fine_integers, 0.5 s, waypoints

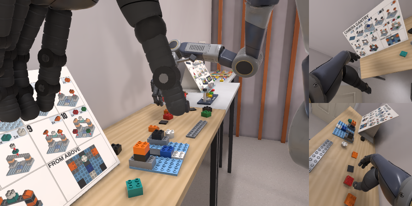R 408 -357 85, 0 0 -100, 46 89 0, 55, tips 15 12 124, 24 81 125, 6 81 125, -10 41 66, -21 39 60. L 349 310 260, 0 0 -100, -100 0 0, 96, tips 15 12 123, 21 -106 124, 4 -106 125, -13 -107 122, -28 -104 102. Base. Camera 276 452 296, 21 -94 -26, -98 -20 -5
40783,-35686,8549,-7516,-30490,-44,5464,1481,1167,12428,2368,8130,12523,581,8133,12530,-997,4071,6552,-2119,3856,5990,34918,30967,25991,22201,-22205,-13,9600,1502,1198,12309,2111,-10566,12423,400,-10620,12530,-1256,-10689,12155,-2816,-10437,10222,0,0,0

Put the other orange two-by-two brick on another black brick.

40562,-43832,5944,-8816,-30158,-16,5506,1487,1128,12429,2366,8149,12524,582,8139,12526,-1001,4067,6504,-2070,3863,5954,34918,30954,25978,22204,-22206,-4,9600,1502,1198,12309,2111,-10566,12423,400,-10620,12530,-1256,-10689,12155,-2816,-10437,10222,4,6,1
